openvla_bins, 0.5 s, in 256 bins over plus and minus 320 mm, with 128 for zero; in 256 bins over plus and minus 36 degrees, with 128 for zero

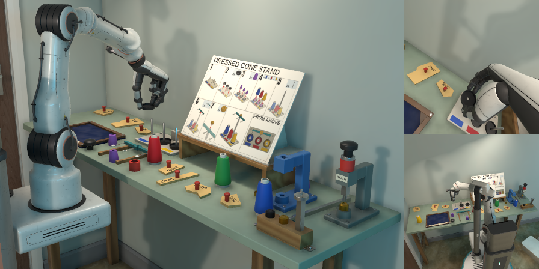R -211 -122 2219, -8 92 37, 70 -21 68, 49, tips 22 32 177, 33 102 178, 9 103 178, -14 60 79, -31 60 73. Base. Camera 1490, 0 -96 -30

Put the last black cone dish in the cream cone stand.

133 138 127 119 129 118 64 128 128 128 128 128 128 128 128 128 128 128 128 128 128 128 128 128 128
